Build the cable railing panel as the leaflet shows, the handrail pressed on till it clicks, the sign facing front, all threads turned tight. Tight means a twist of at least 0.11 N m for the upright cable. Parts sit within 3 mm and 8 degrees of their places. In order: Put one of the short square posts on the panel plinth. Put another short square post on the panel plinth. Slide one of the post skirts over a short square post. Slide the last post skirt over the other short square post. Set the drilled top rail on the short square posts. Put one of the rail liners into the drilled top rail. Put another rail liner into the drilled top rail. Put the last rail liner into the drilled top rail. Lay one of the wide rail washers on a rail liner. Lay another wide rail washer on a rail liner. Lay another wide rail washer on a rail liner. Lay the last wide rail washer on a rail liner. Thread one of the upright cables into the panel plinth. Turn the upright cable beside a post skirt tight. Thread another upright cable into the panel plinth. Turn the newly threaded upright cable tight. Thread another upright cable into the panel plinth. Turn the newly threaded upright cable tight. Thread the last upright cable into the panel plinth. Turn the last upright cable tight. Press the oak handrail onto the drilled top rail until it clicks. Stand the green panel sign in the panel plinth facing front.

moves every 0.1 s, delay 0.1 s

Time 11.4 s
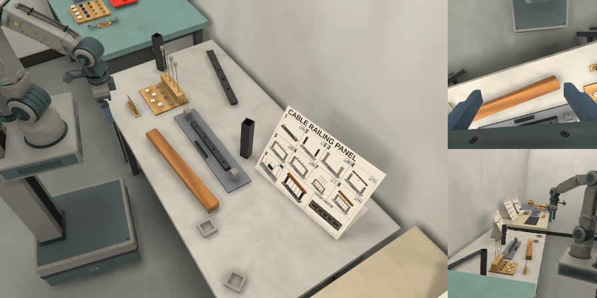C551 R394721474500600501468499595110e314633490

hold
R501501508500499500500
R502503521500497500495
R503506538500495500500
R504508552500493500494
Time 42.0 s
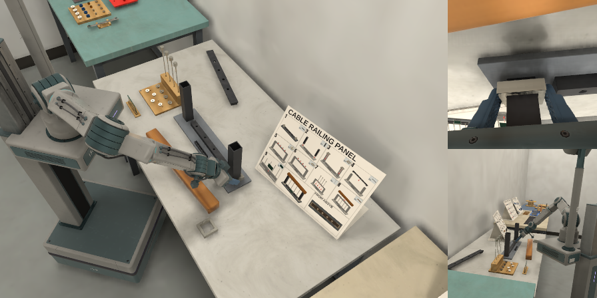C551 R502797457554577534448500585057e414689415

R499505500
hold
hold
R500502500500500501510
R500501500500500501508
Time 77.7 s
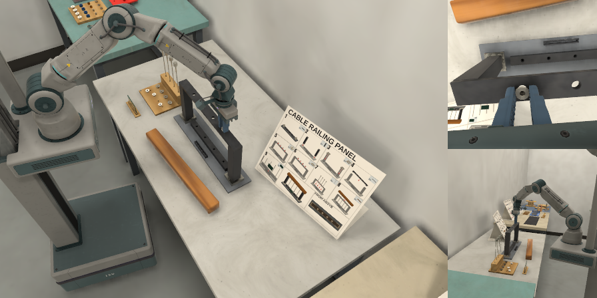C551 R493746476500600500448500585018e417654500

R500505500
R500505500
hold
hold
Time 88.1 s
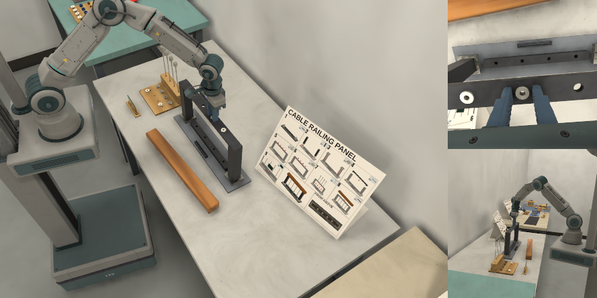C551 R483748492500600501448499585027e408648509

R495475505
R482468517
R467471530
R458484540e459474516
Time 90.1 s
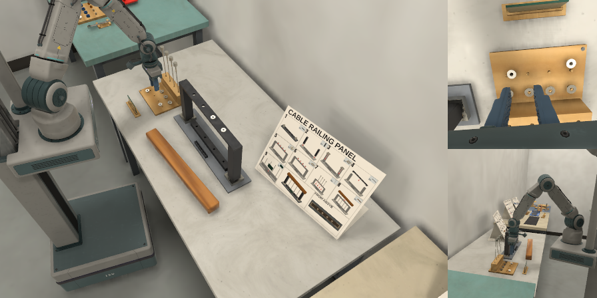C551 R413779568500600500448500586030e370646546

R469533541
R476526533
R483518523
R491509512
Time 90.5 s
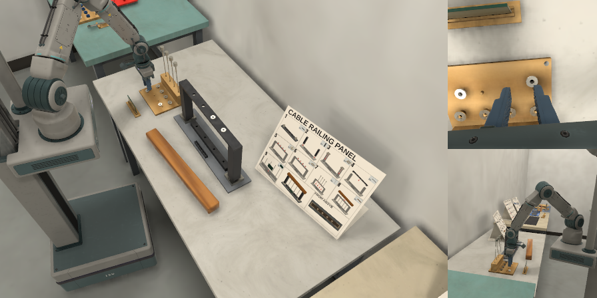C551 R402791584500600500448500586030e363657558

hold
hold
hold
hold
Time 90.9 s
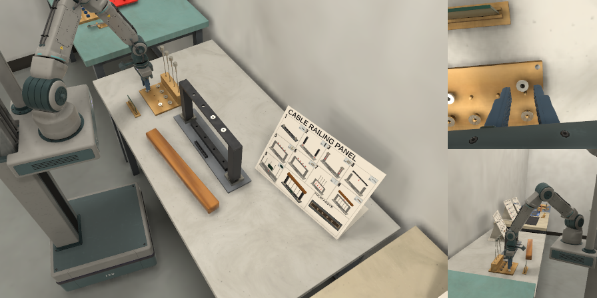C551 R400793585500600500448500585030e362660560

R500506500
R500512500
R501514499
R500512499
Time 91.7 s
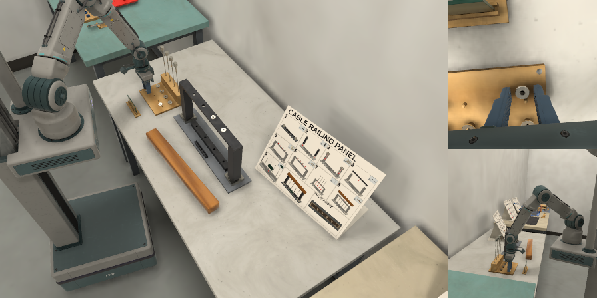C551 R400798585500600500448500585030e365664562

hold
hold
hold
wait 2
R500489500
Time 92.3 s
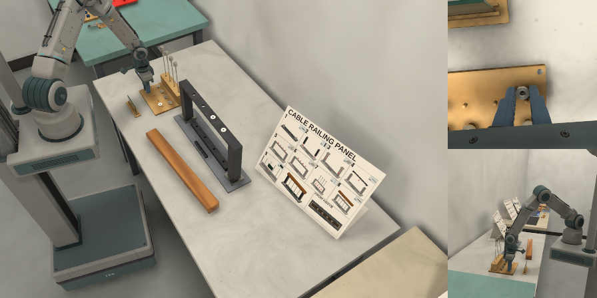C551 R400798585500600500448500585018e365664562

R502478498
R507467490
R514461481
R521455472e500467474
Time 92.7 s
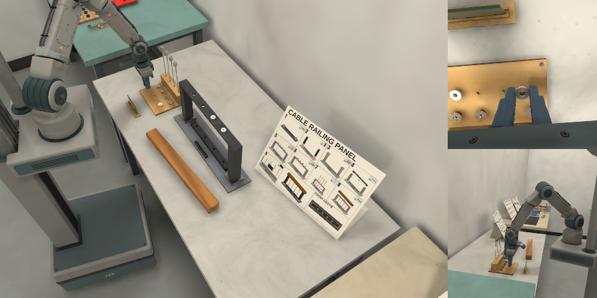C551 R402788583500600501448499585018e363658559

R525454466e501467471
R528454462e504468469
R530456460e505471468
R531459459
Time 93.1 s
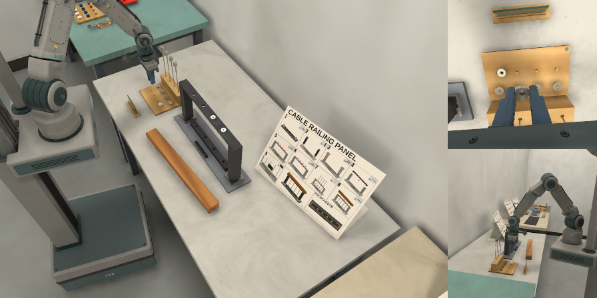C551 R413769569500600501448499585018e364644546

R533462458
R535464457
R536467455
R537470455
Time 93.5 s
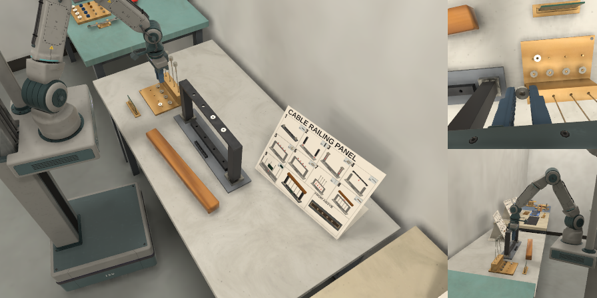C551 R427754551500600501448499585018e368634533

R538472455e513493480
R541475454e516497484
R542479454e520501486
R545486455
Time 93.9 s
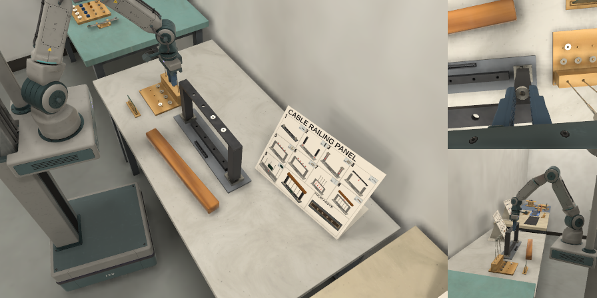C551 R444742532500600501448499585018e374631524

R547492457
R549501459
R547507462
R537510470
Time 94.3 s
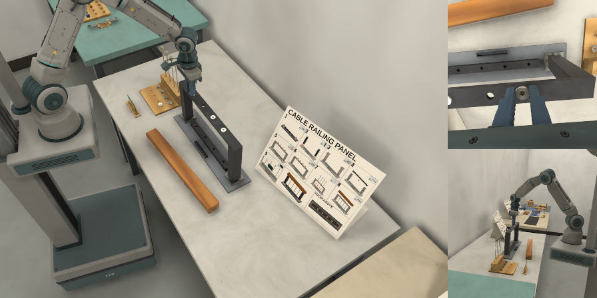C551 R464740515499600501448499585018e387635519

R526509479
R513505489
hold
hold
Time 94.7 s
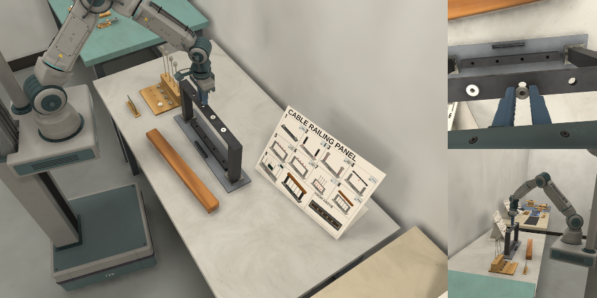C551 R473743508500600501448499585018e398641516

hold
hold
hold
R500501500
R500503500
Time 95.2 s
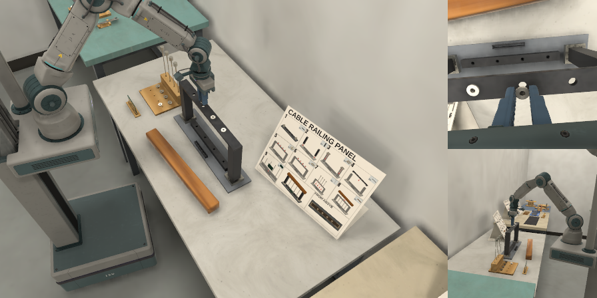C551 R473743508500600501448499585018e398641516

R500505500
R500505500501500499500
R499505500
R500504500
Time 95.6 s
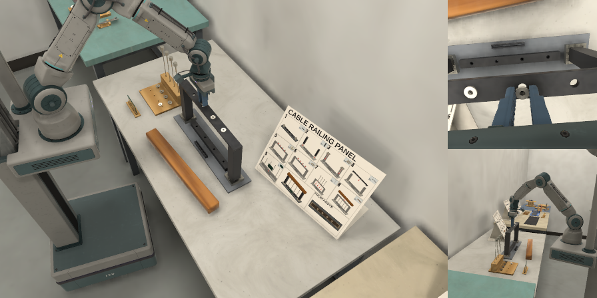C551 R473745508501600502448499585018e398641516

R500505500
R500505500
R500505500
R500506500
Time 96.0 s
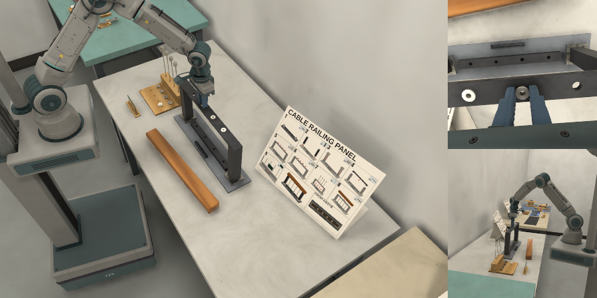C551 R473747508501600502448499585018e399642516

Re501503505
R500502500
hold
hold
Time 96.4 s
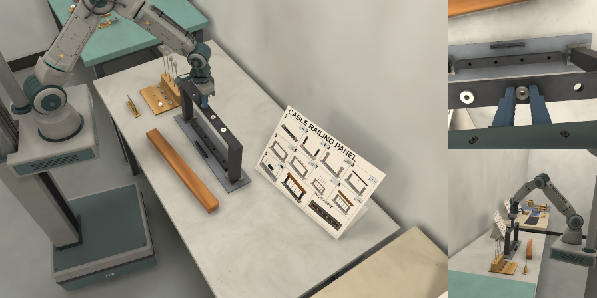C551 R473748508501600502448499585018e399643518

R500501500500500500510
R500501500500500500509
R500500500
hold
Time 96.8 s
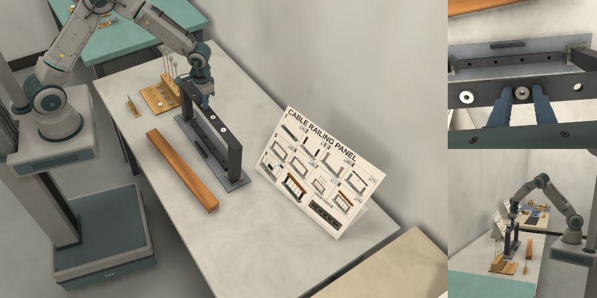C551 R473748508501600502448499585027e399643518

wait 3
R498488501
R494475504500501500500
R479470514500503499500
R463476525501504498500
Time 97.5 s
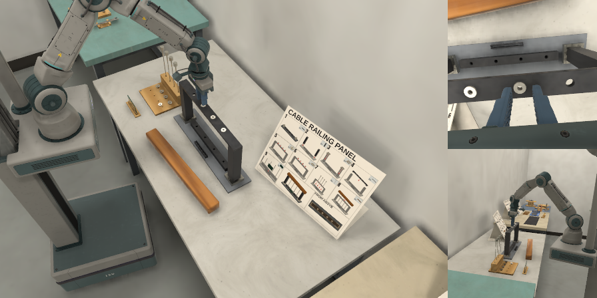C551 R471741509501600502449499586027e397640517

R453492533501504498500
R451509536501504499500
R454525536500503499500
R458533536500503499500
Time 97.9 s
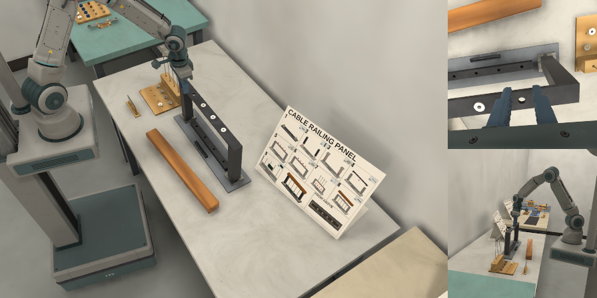C551 R452741522504600503454499589027e381631518

R461538536501503499500e489506522
R465542536501503499503e495511525
R469546536501503499500e500516527
R472548536501503499500
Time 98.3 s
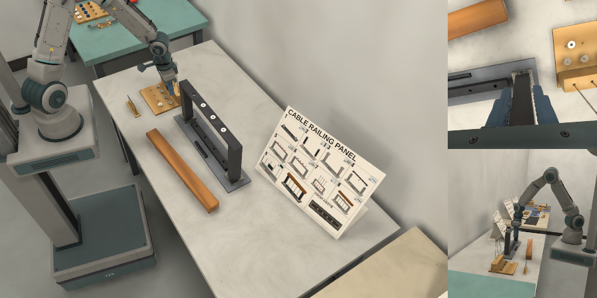C551 R436757537506600503458500591030e375633527

R474549535
R475549535501502500500
R477549534501503499500
R479547532
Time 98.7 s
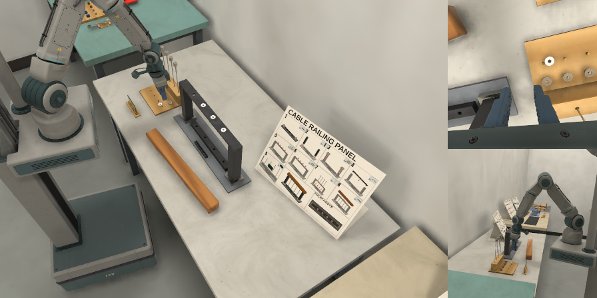C551 R425778551507600503461499592030e378642539

R483538526501502499500
R488527519
R494513509
R498504503
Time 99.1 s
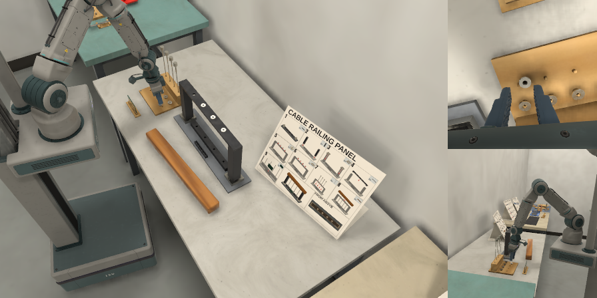C551 R419792561508600503464500593030e380653548

hold
hold
R500505500
R500511500
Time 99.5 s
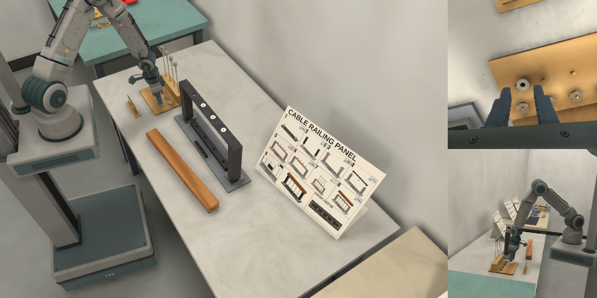C551 R419793561508600504464499593030e381654548

R501514500
R500513500
R500507500
hold
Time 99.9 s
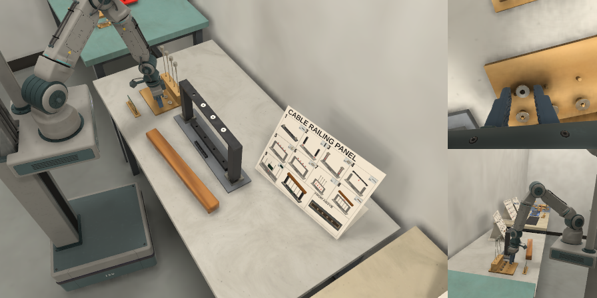C551 R419798561508600504464500593030e385658549

hold
R499500500500500500482
hold
R500500500
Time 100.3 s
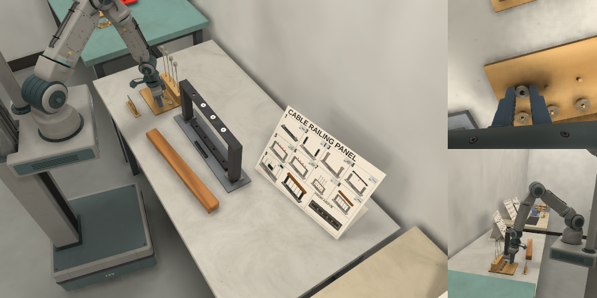C551 R419798561508600504464499593018e385658549

hold
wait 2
R500491500
R501480499
R503468496
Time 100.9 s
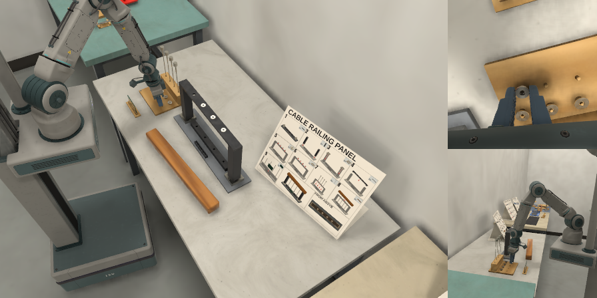C551 R419796562508600504464499593018e384657549

R505460492e474474492
R510452486
R513447481
R517446476
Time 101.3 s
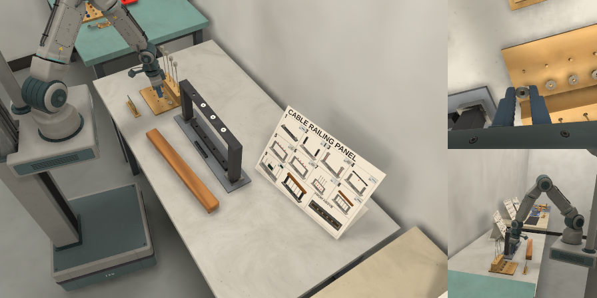C551 R421778557508600504464499593018e375646545

R519447475
R521450473
R523452471
R527455469e494484477
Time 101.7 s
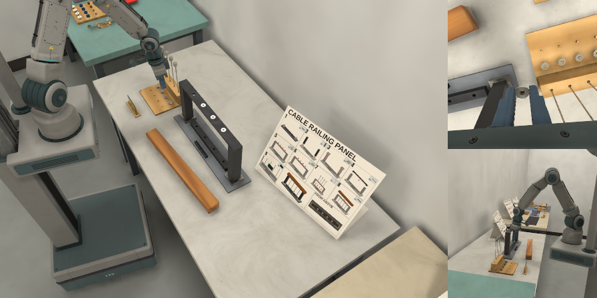C551 R429756547508600505464499593018e369634533

R531458468
R537466468
R543476467
R547492470
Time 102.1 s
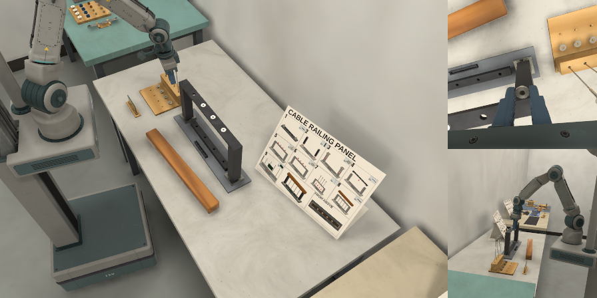C551 R443740534508600505464499593018e369629523

R547505475
R538511482
R527510488
R513506494
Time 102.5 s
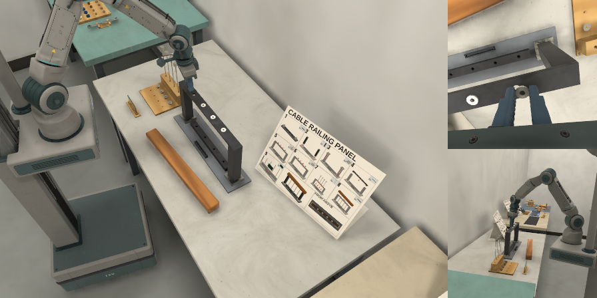C551 R461742525507600504464499593018e383634523

hold
hold
hold
hold
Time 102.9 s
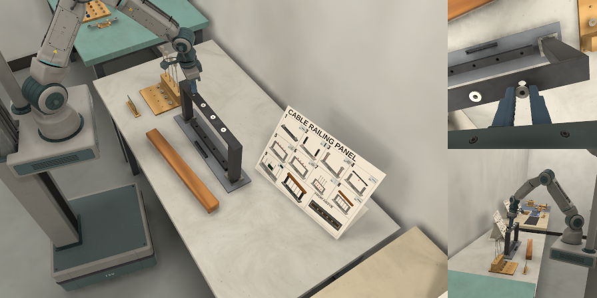C551 R463743524508600504464499593018e386636523

hold
R500501500
R500503500
R500505500
R500505500500500499500
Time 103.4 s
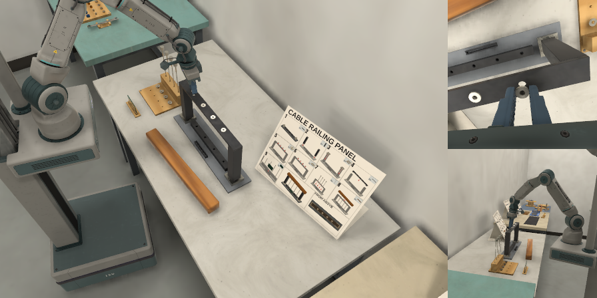C551 R463744524508600504464499593018e386636523

R500505500
R500505500
R500505500
R500505500
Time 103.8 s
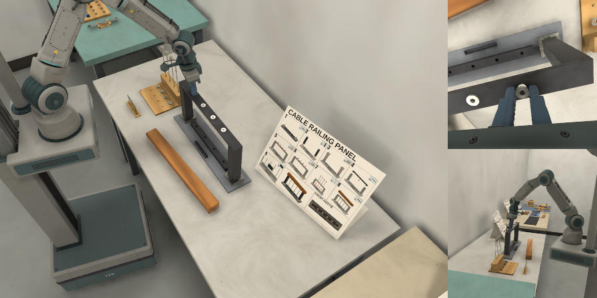C551 R463746524509600504464499593018e386637523

R500505500
R500505500
R500504500e501503504
hold
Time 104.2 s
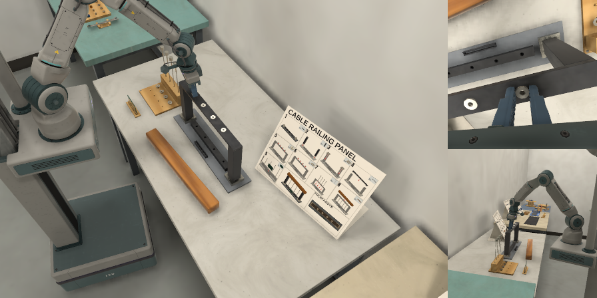C551 R463748524509599504464499593018e387638524

hold
R500501500500500500510
R500500500500500500509
hold
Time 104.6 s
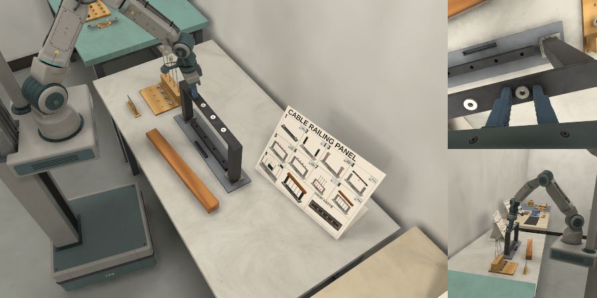C551 R463748524509599505464499593027e387638525

hold
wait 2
R499487500
R494475503500501500500
R478470513500502499500
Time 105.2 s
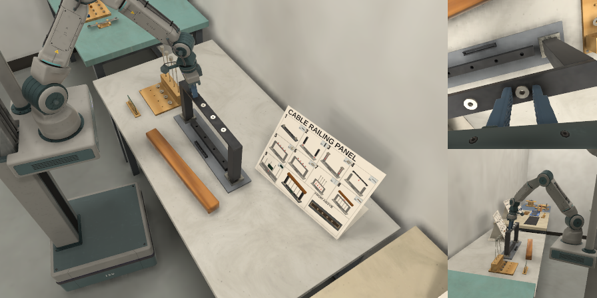C551 R463746524509600504464499593027e386637524

R461478524500503499500
R452496532501503498500
R452515533501503499503
R457533531500503499500
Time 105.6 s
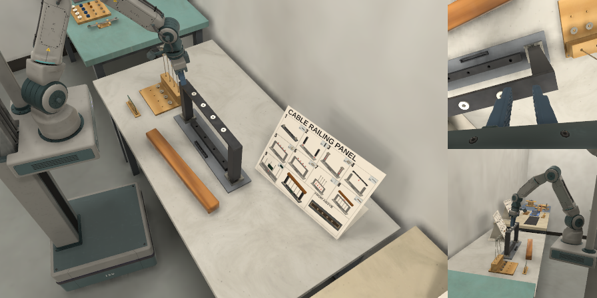C551 R449738532511599505467499594027e372629522

R464544530500503499500e492511525
R472552529500503499500
R479556528501504499500
R486557528501504499500
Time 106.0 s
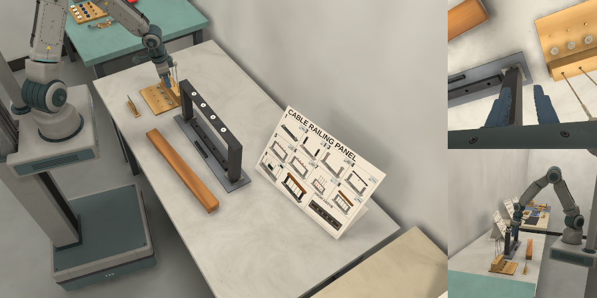C551 R434755545513599504472500596030e368633532

R491557528501504499500
R495557531501504498500
R499554530501503498500
R500543525501503499500
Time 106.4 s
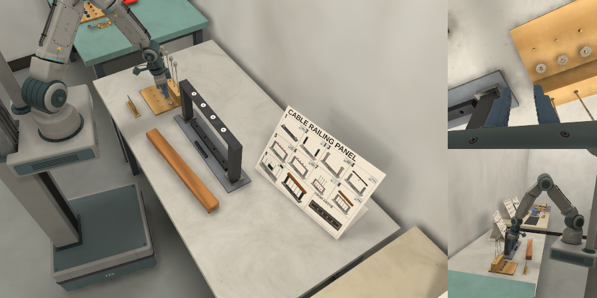C551 R429779557515599504478500597030e375647545

R501529518501502499500e508526517
R501514510
hold
R501500500
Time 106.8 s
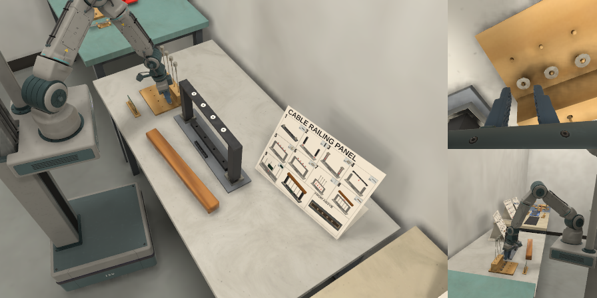C551 R429792565517599504480500598030e379658553

hold
R500501500
R500506500
R501511500
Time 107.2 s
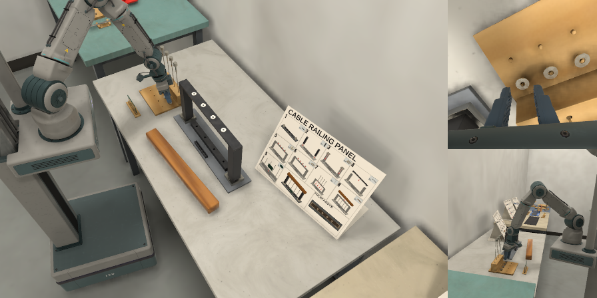C551 R429793565517599504480499598030e380658552

R501513500
R501512500
R500508500
R500503500
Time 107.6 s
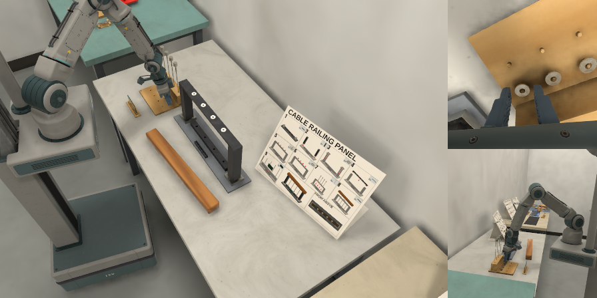C551 R430797565517599504480500598030e383661553

hold
R500499499500500500484
hold
R500500500
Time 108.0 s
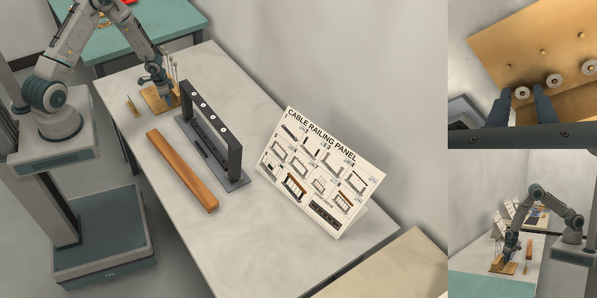C551 R430798565517598504480500598028e384662553

hold
hold
hold
R500489500
R500477497
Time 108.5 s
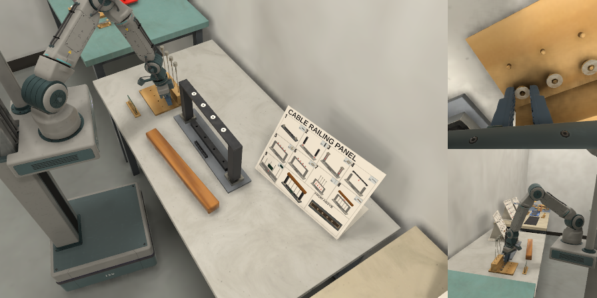C551 R430798565517599504480500598020e383662553

R501465487
R503459475
R506454463
R508454454
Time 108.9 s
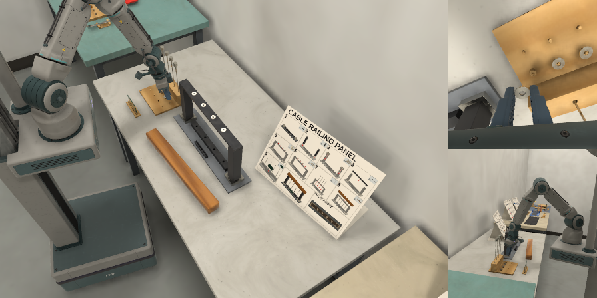C551 R430783558517598504480499598020e379651547

R513457450
R518461448e496474468
R524464448e499480470
R527467448
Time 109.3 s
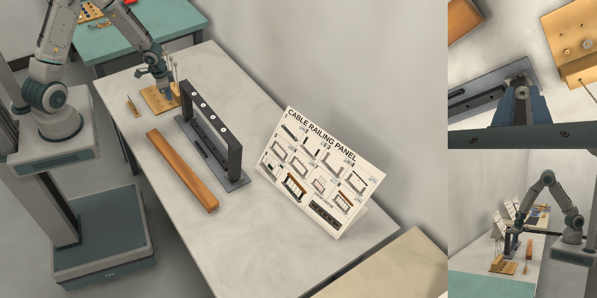C551 R437765537517598505480499598020e377637532

R530469447
R532471447
R534473447
R536475448
